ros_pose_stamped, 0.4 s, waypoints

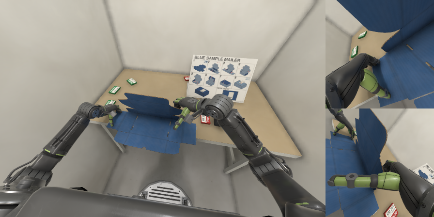R 446 -48 152, 13 10 -99, 78 60 16, 79, tips 111 -12 66, 23 80 105, 5 84 111, -14 79 106, -32 69 91. L 483 358 14, 2 0 -100, -100 7 -2, 95, tips 14 12 123, 21 -99 126, 4 -97 123, -12 -103 122, -28 -101 104. Base. Head 7 49. Camera 94 8 586, 66 8 -75, 12 -99 0
right_pose: {position: {x: 0.4461, y: -0.0484, z: 0.1520}, orientation: {x: 0.439, y: 0.895, z: 0.075, w: 0.034}}
right_gripper: {position: 0.0790}
right_thumb: {thumb_x: 0.1107, thumb_y: -0.0118, thumb_z: 0.0657}
right_index: {index_x: 0.0231, index_y: 0.0803, index_z: 0.1050}
right_middle: {middle_x: 0.0047, middle_y: 0.0841, middle_z: 0.1109}
right_ring: {ring_x: -0.0136, ring_y: 0.0785, ring_z: 0.1058}
right_little: {little_x: -0.0318, little_y: 0.0688, little_z: 0.0909}
left_pose: {position: {x: 0.4828, y: 0.3579, z: 0.0143}, orientation: {x: -0.682, y: 0.732, z: -0.009, w: 0.008}}
left_gripper: {position: 0.0950}
left_thumb: {thumb_x: 0.0135, thumb_y: 0.0118, thumb_z: 0.1227}
left_index: {index_x: 0.0207, index_y: -0.0991, index_z: 0.1263}
left_middle: {middle_x: 0.0037, middle_y: -0.0973, middle_z: 0.1234}
left_ring: {ring_x: -0.0125, ring_y: -0.1029, ring_z: 0.1216}
left_little: {little_x: -0.0279, little_y: -0.1007, little_z: 0.1043}
base: {forward: 0.0000, left: 0.0000, turn_left: 0.000}
head: {pan: 0.117, tilt: 0.850}

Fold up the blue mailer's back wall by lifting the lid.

right_pose: {position: {x: 0.5329, y: -0.0478, z: 0.1709}, orientation: {x: 0.550, y: 0.832, z: 0.060, w: 0.039}}
right_gripper: {position: 0.0784}
right_thumb: {thumb_x: 0.1106, thumb_y: -0.0135, thumb_z: 0.0648}
right_index: {index_x: 0.0232, index_y: 0.0801, index_z: 0.1050}
right_middle: {middle_x: 0.0047, middle_y: 0.0839, middle_z: 0.1108}
right_ring: {ring_x: -0.0136, ring_y: 0.0784, ring_z: 0.1058}
right_little: {little_x: -0.0322, little_y: 0.0690, little_z: 0.0912}
left_pose: {position: {x: 0.4786, y: 0.3565, z: -0.0027}, orientation: {x: -0.681, y: 0.732, z: 0.005, w: -0.012}}
left_gripper: {position: 0.0932}
left_thumb: {thumb_x: 0.0155, thumb_y: 0.0075, thumb_z: 0.1240}
left_index: {index_x: 0.0208, index_y: -0.1018, index_z: 0.1254}
left_middle: {middle_x: 0.0038, middle_y: -0.1019, middle_z: 0.1252}
left_ring: {ring_x: -0.0126, ring_y: -0.1029, ring_z: 0.1215}
left_little: {little_x: -0.0281, little_y: -0.1014, little_z: 0.1042}
base: {forward: -0.0001, left: 0.0000, turn_left: 0.000}
